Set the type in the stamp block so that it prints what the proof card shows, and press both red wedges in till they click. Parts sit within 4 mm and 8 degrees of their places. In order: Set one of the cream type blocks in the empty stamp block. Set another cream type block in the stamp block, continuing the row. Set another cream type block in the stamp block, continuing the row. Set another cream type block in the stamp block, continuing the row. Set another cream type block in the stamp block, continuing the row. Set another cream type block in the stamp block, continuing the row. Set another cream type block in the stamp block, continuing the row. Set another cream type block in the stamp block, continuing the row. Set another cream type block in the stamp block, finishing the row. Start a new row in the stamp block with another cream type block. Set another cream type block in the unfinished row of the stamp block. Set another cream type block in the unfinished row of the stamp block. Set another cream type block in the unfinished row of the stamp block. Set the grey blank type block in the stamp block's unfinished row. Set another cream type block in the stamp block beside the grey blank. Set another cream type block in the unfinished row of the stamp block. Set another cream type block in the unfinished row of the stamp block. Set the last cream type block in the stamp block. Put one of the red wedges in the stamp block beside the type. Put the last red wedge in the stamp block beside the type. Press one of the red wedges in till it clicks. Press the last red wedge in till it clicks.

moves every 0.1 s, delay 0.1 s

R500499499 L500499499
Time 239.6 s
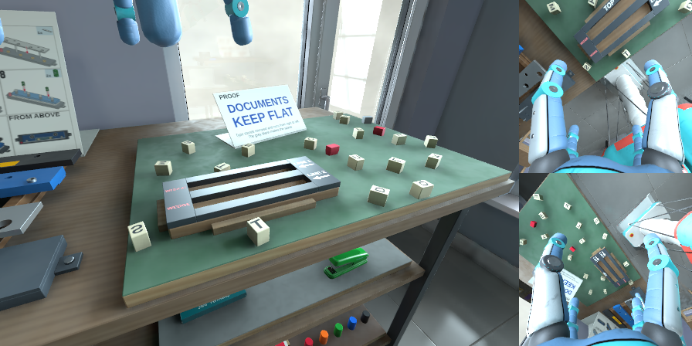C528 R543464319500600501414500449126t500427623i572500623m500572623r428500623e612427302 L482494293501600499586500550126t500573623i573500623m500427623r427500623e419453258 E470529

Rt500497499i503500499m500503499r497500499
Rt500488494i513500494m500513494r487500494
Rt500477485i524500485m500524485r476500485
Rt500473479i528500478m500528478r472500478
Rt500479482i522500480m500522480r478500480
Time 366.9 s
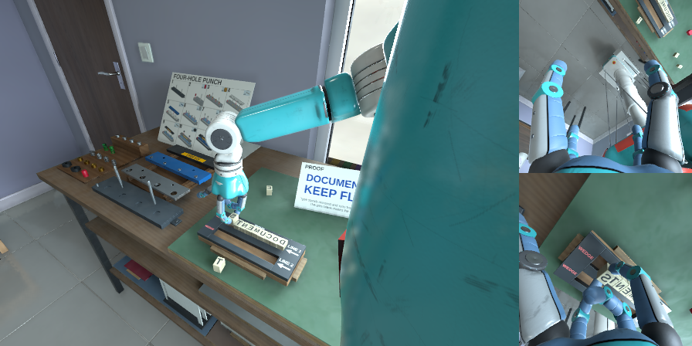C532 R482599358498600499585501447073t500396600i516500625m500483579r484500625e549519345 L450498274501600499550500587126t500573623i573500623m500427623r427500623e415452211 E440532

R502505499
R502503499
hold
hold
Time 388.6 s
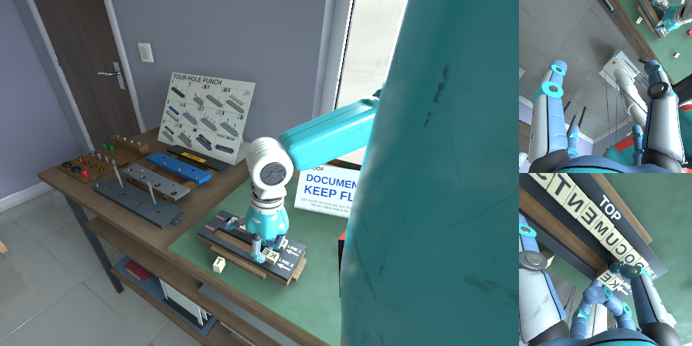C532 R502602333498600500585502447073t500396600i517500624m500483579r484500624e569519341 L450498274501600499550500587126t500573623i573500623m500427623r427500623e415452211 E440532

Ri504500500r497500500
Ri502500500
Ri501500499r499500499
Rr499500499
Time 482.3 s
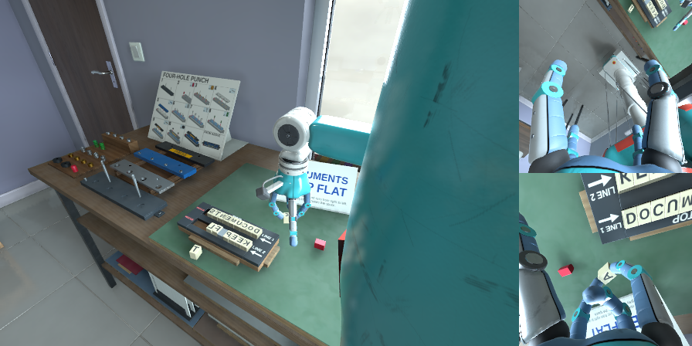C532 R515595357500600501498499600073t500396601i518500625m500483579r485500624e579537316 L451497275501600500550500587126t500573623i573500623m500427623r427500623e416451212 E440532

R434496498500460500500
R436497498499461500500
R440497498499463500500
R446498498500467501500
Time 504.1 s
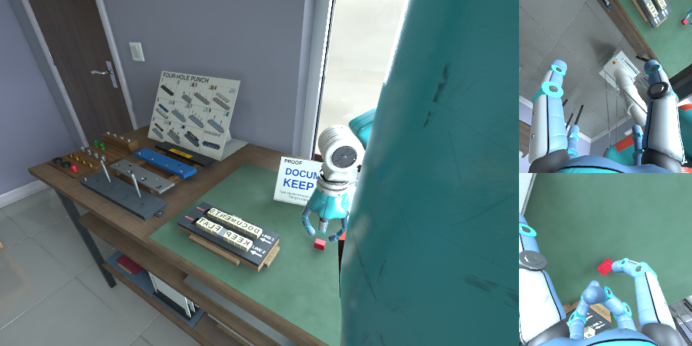C532 R535601346498600500456499410073t500396600i521500623m500483579r478500623e594504338 L451497275501600499550500587126t500573623i573500623m500427623r427500623e416451212 E440532

R499513499500501500500
R500508500
R501503500
hold
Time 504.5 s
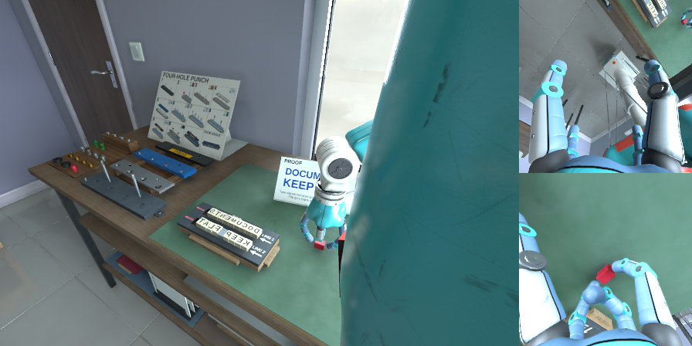C532 R535606346498600500454499411073t500396600i521500623m500483579r478500623e593508336 L451497275501600499550500587126t500573623i573500623m500427623r427500623e416451212 E440532

R500499500
hold
Ri497500501r503500501
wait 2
Ri497500500r503500500
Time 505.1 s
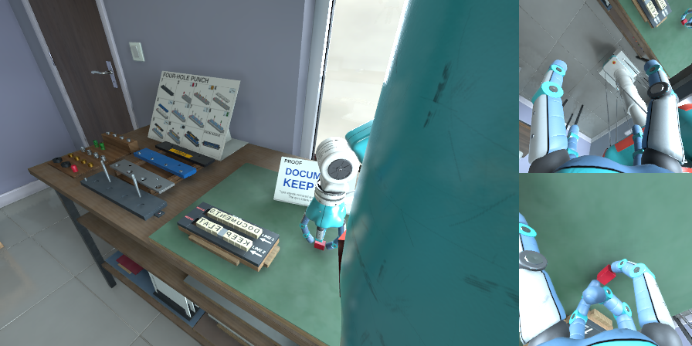C532 R535606347498600500454499411073t500396600i520500624m500483579r480500624e593509336 L451497275501600499550500587126t500573623i573500623m500427623r427500623e416451212 E440532

Ri496500500r504500500
Ri496500499r504500499
Ri496500499r505500499
Ri494500498r505500498
Rr506500498
hold
Ri494500498
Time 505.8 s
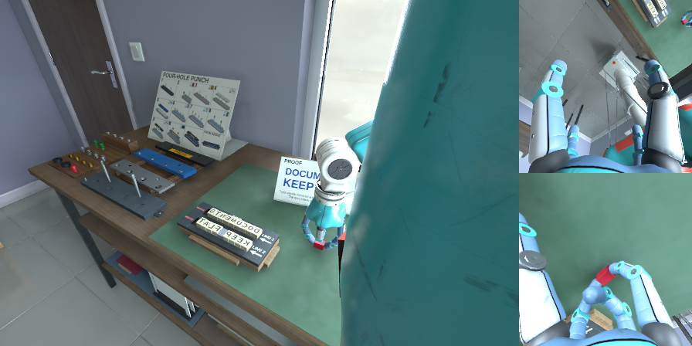C532 R535606347498600500454499411073t500396600i516500624m500483579r483500624e593509336 L451497275501600499550500587126t500573623i573500623m500427623r427500623e416451212 E440532

Rr506500498
hold
R500498500500501500500
R495492501500504500500
R487486503500509500500
R471482509500520500500
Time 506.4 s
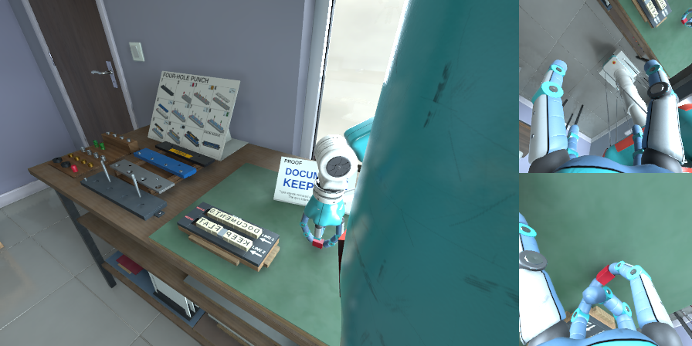C532 R533604347498600500451499413073t500396600i516500624m500483579r483500625e592508337 L451497275501600499550500587126t500573623i573500623m500427623r427500623e416451212 E440532

R454480514500531500500
R443481517500538500500
R438484519500542500500
R436487520500544500500
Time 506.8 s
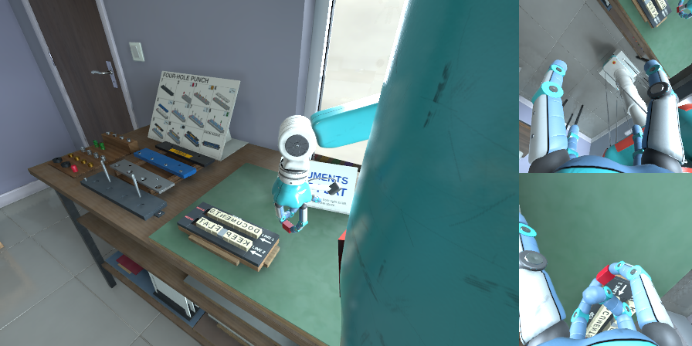C532 R513597353497600500416498445073t500396600i516500624m500483579r483500625e583515339 L451497275501600499550500587126t500573623i573500623m500427623r427500623e416451212 E440532

R435490520500544500500
R435493519501544500500
R436495519501543500500
R441498518500540500500
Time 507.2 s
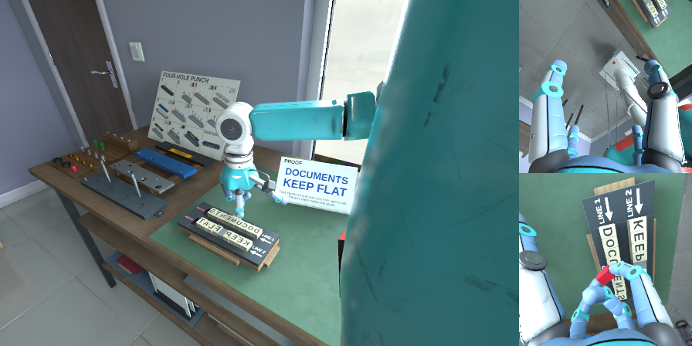C532 R485594361498600500400498508073t500396600i516500624m500483579r483500625e558527339 L451497275501600499550500587126t500573623i573500623m500427623r427500623e416451212 E440532

R449501516500536500500
R465503511501525500500
R481504506501514501500
R493503502501506501500
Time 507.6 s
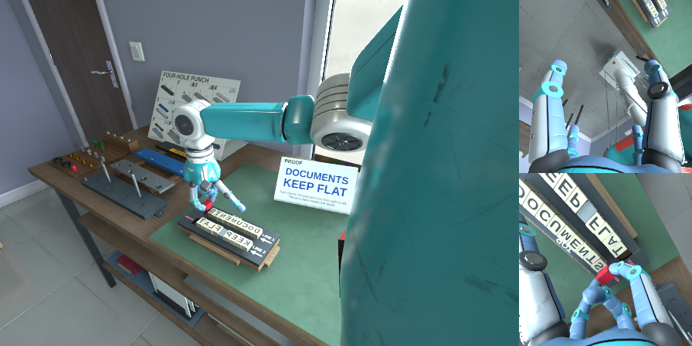C532 R466595367498600499413499550073t500396600i516500624m500483579r483500625e533529337 L451497275501600499550500587126t500573623i573500623m500427623r427500623e416451212 E440532

hold
R501499500500500500500
hold
hold
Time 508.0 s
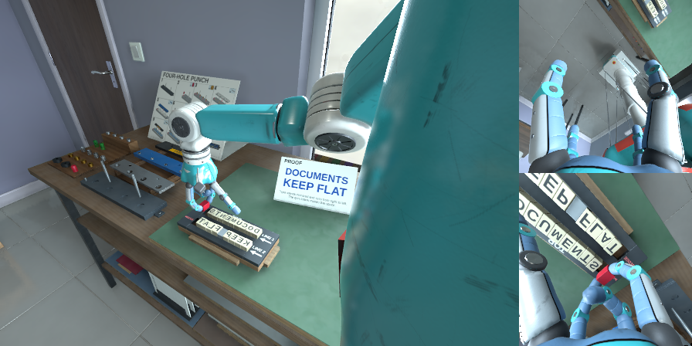C532 R465596367498600499415499553073t500396600i516500624m500483579r483500625e530529336 L451497275501600499550500587126t500573623i573500623m500427623r427500623e416451212 E440532

R501502501
R502506502500499500500
R502507502
R502506502
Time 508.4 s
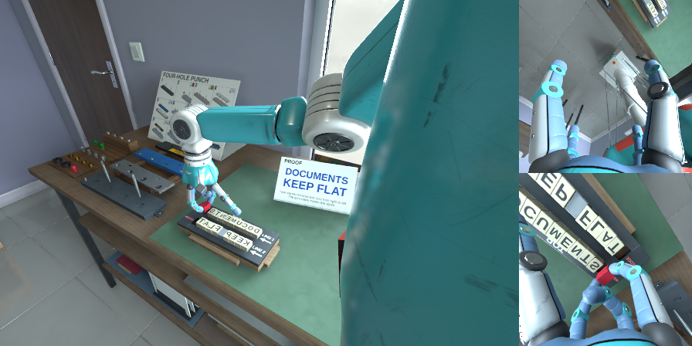C532 R465598368498600499415499552073t500396600i516500624m500483579r483500625e530529336 L451497275501600499550500587126t500573623i573500623m500427623r427500623e416451212 E440532

R502505502
R502505502
R502504501
R500502499
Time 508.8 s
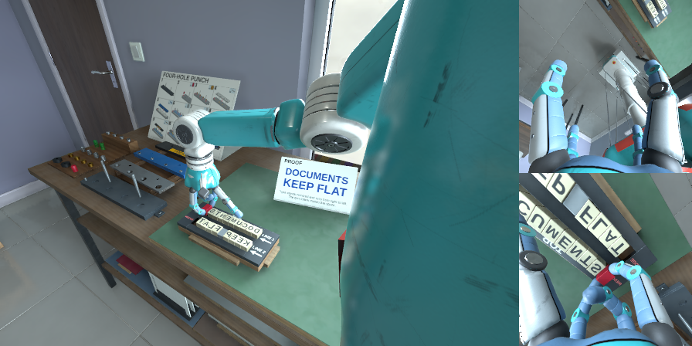C532 R466601369498600499415499552073t500396600i516500624m500483579r483500625e529529336 L451497275501600499550500587126t500573623i573500623m500427623r427500623e416451212 E440532

R500500499
hold
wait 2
Ri503500500r497500500
hold
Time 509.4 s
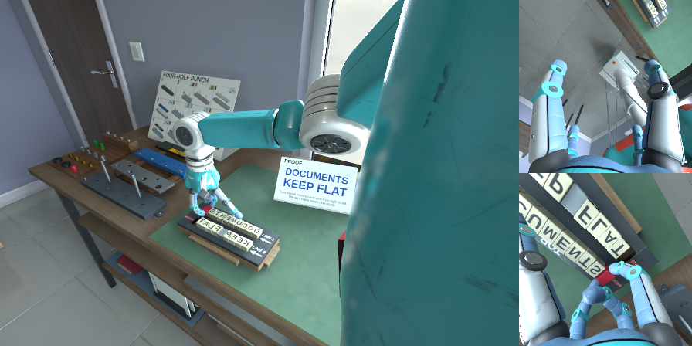C532 R466601368498600499415499552073t500396600i516500624m500483579r483500625e529529335 L451497275501600499550500587126t500573623i573500623m500427623r427500623e416451212 E440532

hold
Ri503500500r497500500
hold
Ri503500500r498500500
hold
Ri502500499r499500499
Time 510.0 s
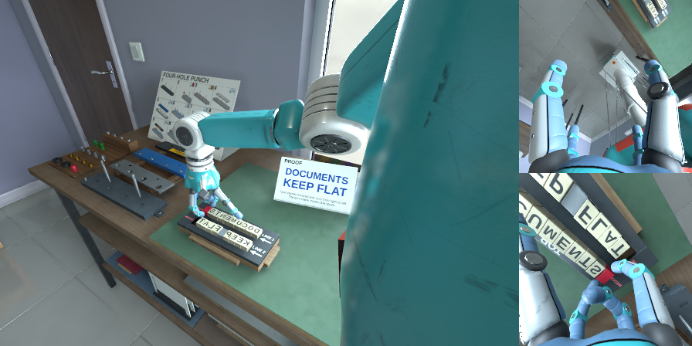C532 R466601368498600499415499552073t500396600i521500624m500483579r479500625e529529335 L451497275501600499550500587126t500573623i573500623m500427623r427500623e416451212 E440532

Rr499500499
Ri500500499
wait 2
R503492499
R507486497500499500500
R519484494500498500500
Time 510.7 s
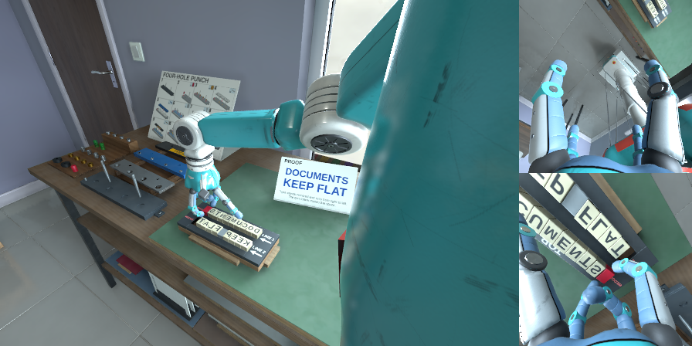C532 R466600368498600499415499552073t500396600i522500623m500483579r478500624e529529336 L451497275501600499550500587126t500573623i573500623m500427623r427500623e416451212 E440532

R532485489500497500500
R546487486500497500500
R556491483500496500500
R563495480500495500500
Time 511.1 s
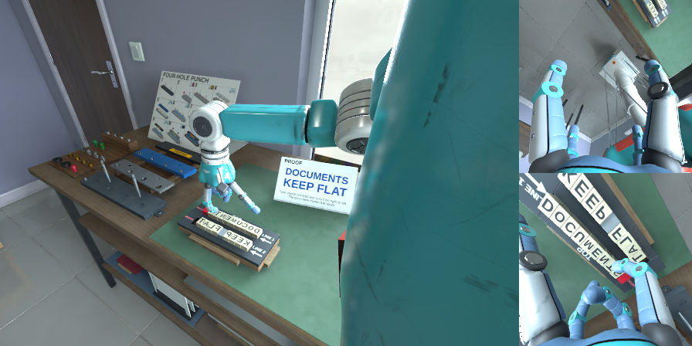C532 R479594365498600500413498549073t500396600i522500623m500483579r478500624e546530337 L451497275501600499550500587126t500573623i573500623m500427623r427500623e416451212 E440532

R566497478500494500500e568495486
R568498478499494500500
R568500479499495500500
R568502479500495500500
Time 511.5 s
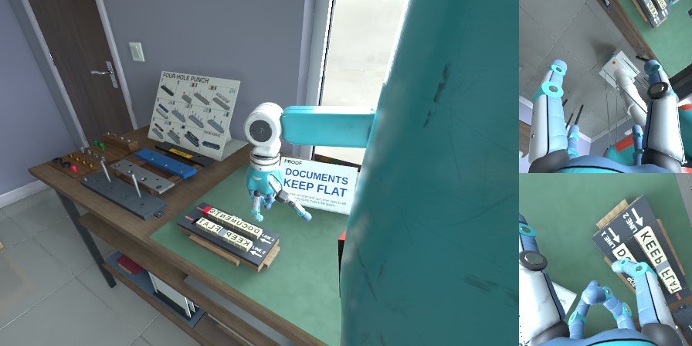C532 R507593357498600501409498542073t500396600i522500623m500483579r478500624e575528332 L451497275501600499550500587126t500573623i573500623m500427623r427500623e416451212 E440532

R568503478500494500500
R569503478500494500500
R569504478500495500500e550469470
R568504478500495500500e545467468
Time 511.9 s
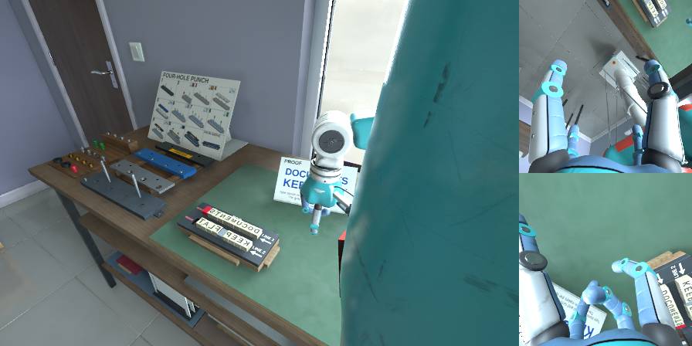C532 R536594348498600501406497534073t500396600i522500623m500483579r478500624e600517322 L451497275501600499550500587126t500573623i573500623m500427623r427500623e416451212 E440532

R567504478500495500500e539465469
R565504480500495500500e532465471
R560504482500495500500e525468474
R550503484500496499500e517475480
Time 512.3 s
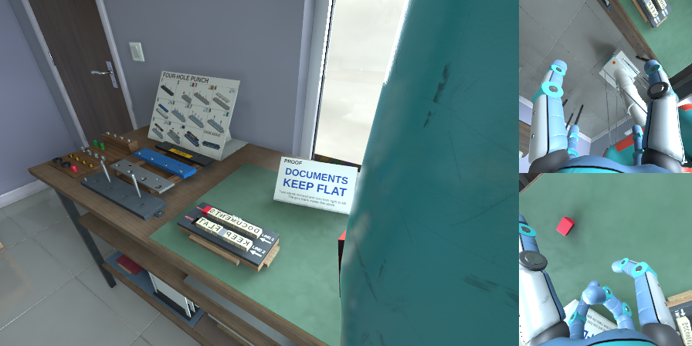C532 R564596340498600502404497527073t500396600i522500623m500483579r478500624e617502309 L451497275501600499550500587126t500573623i573500623m500427623r427500623e416451212 E440532

R538503488500497499500e511482486
R524502493e506490492
R512501496500499500500e502496497
Re500500499
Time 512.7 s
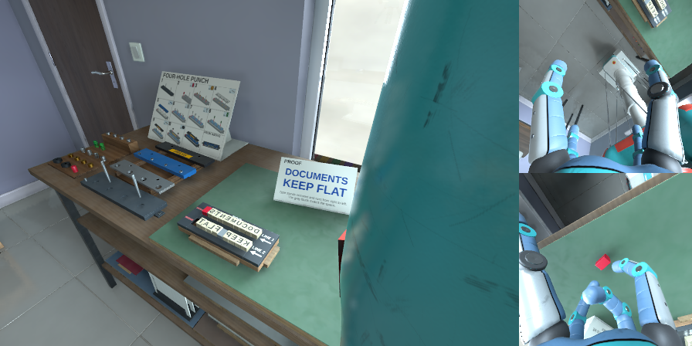C532 R581598335498600502402498522073t500396600i522500623m500483579r478500624e623493303 L451497275501600499550500587126t500573623i573500623m500427623r427500623e416451212 E440532

hold
hold
R500504500
R500509501
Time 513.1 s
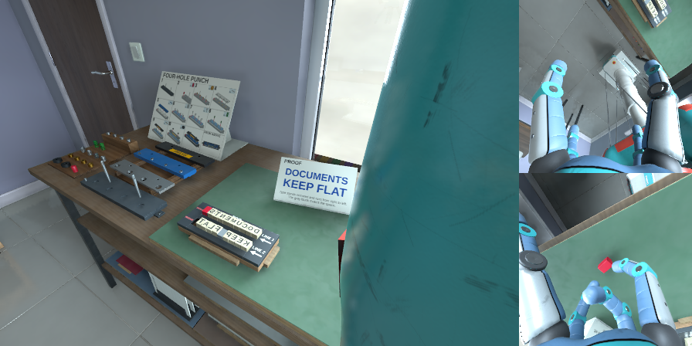C532 R582598335498600502402498522073t500396600i522500623m500483579r478500624e623493302 L451497275501600500550500587126t500573623i573500623m500427623r427500623e416451212 E440532

R499514501
R500516501
R500512501
R500507500
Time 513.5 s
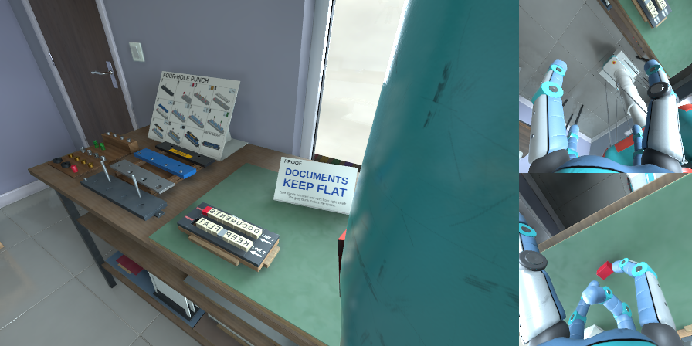C532 R582604335498600502402498522073t500396600i522500623m500483579r478500624e622498302 L451497275501600499550500587126t500573623i573500623m500427623r427500623e416451212 E440532

R500503499
hold
hold
R500499500i497500501r503500501
hold
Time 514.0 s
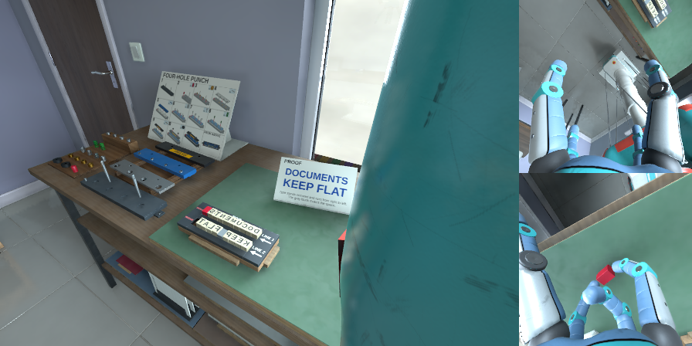C532 R582606335498600502402498522073t500396600i522500623m500483579r478500624e621500302 L451497275501600499550500587126t500573623i573500623m500427623r427500623e416451212 E440532

hold
Ri497500500r504500500
Ri496500499r504500499
Ri496500499r505500499
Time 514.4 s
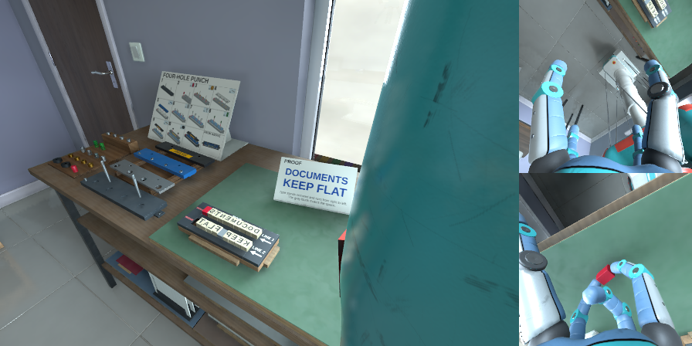C532 R582606335498600502402498522073t500396600i518500624m500483579r481500625e621500302 L451497275501600499550500587126t500573623i573500623m500427623r427500623e416451212 E440532

Ri496500499r505500499
Ri496500499
Rr505500498
Rr506500497
Ri495500499
hold
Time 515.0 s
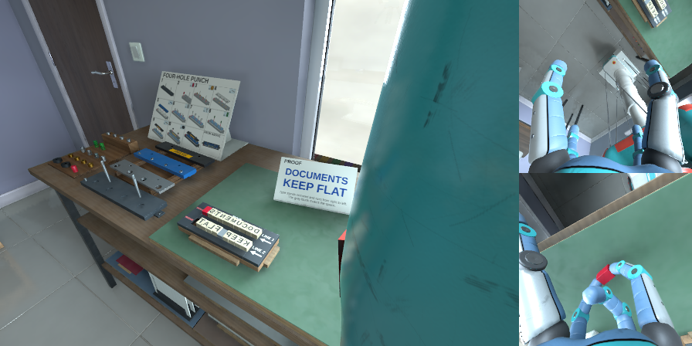C532 R582606335498600502402498522073t500396600i517500624m500483579r484500624e621500302 L451497275501600499550500587126t500573623i573500623m500427623r427500623e416451212 E440532

Ri494500498r506500498
R499496500
R495493501
R485490503500501500500
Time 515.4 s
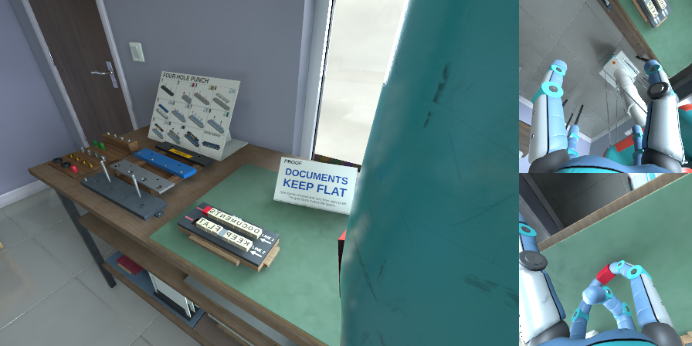C532 R582606335498600502402498522073t500396600i517500625m500483579r485500624e621499303 L451497275501600499550500587126t500573623i573500623m500427623r427500623e416451212 E440532

R473489506500502500500
R460489509500503500500
R451490511500504500500
R443491512499505500500
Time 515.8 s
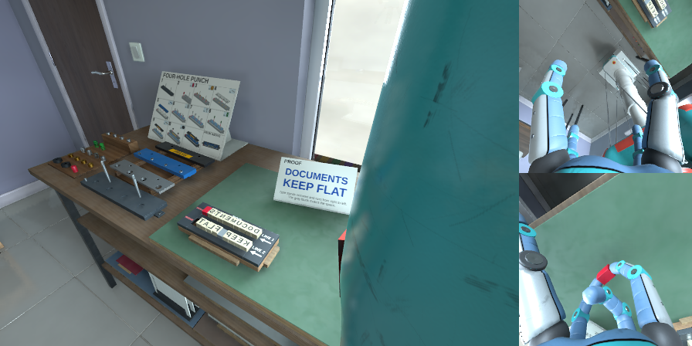C532 R571602337498600502403498524073t500396600i517500625m500483579r485500624e619502306 L451497275501600500550500587126t500573623i573500623m500427623r427500623e416451212 E440532

R438491513499505500500
R435490513500505500500
R435491513500505500500
R435491514500505500500
